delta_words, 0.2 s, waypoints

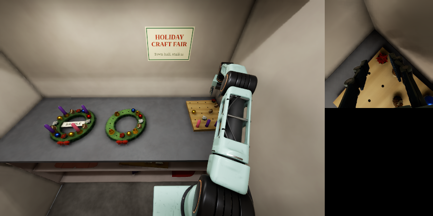R 426 608 746, 17 94 29, 86 0 -51, 53. Base. Camera 727, 0 72 70, 100 0 0

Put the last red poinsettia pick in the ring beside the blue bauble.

R right 8 away 2 tipaway 0 B500500500
